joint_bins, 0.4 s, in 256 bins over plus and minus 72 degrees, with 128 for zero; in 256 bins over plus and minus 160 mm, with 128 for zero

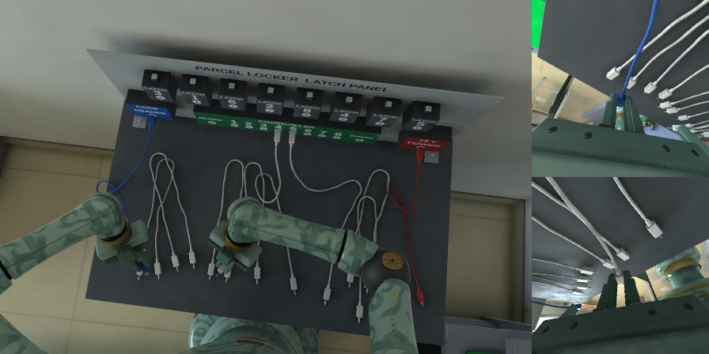R joints 65 6 -88 86 117 -92 -47, 305 86 70, -46 25 -85, -49 -87 1, 13. L joints 57 67 -80 112 125 -95 -80, 282 281 70, -44 -27 -85, 53 -85 0, 13. Torso joints 360. Base. Camera 293 -19 1203, 20 3 -98, 13 -99 0

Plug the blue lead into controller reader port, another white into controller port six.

130 135 131 139 100 154 178 0 128 127 134 132 116 159 170 0 128 128 128 128
